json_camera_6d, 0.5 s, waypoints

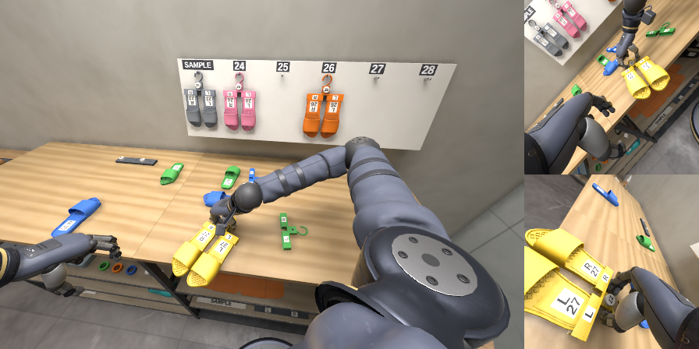R -128 178 610, 2 74 67, -88 -31 37, 38, tips 15 20 124, 24 74 125, 6 73 125, -10 40 67, -21 39 60. L -363 213 384, 0 77 64, -38 59 -71, 61, tips 15 -9 124, 24 -84 125, 6 -85 125, -10 -40 66, -22 -39 60. Base. Head -38 40. Camera 543, 0 -77 -64
{"right": {"position": [-0.128, 0.178, 0.610], "rotation": [-0.481, 0.594, -0.644, -0.876, -0.309, 0.370], "gripper": 0.038, "thumb": [0.015, 0.020, 0.124], "index": [0.024, 0.074, 0.125], "middle": [0.006, 0.073, 0.125], "ring": [-0.010, 0.040, 0.067], "little": [-0.021, 0.039, 0.060]}, "left": {"position": [-0.363, 0.213, 0.384], "rotation": [0.924, 0.242, -0.295, -0.381, 0.592, -0.710], "gripper": 0.061, "thumb": [0.015, -0.009, 0.124], "index": [0.024, -0.084, 0.125], "middle": [0.006, -0.085, 0.125], "ring": [-0.010, -0.040, 0.066], "little": [-0.022, -0.039, 0.060]}, "base": [0.000, 0.000, 0.000], "head": [-0.661, 0.697]}

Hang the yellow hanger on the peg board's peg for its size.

{"right": {"position": [-0.129, 0.179, 0.610], "rotation": [-0.480, 0.595, -0.645, -0.877, -0.307, 0.370], "gripper": 0.025, "thumb": [0.015, 0.026, 0.125], "index": [0.023, 0.066, 0.125], "middle": [0.006, 0.064, 0.125], "ring": [-0.010, 0.040, 0.066], "little": [-0.021, 0.039, 0.060]}, "left": {"position": [-0.363, 0.213, 0.384], "rotation": [0.924, 0.242, -0.295, -0.381, 0.592, -0.710], "gripper": 0.060, "thumb": [0.014, -0.010, 0.124], "index": [0.024, -0.084, 0.125], "middle": [0.006, -0.084, 0.125], "ring": [-0.010, -0.040, 0.066], "little": [-0.021, -0.040, 0.059]}, "base": [0.000, 0.000, 0.000], "head": [-0.660, 0.697]}
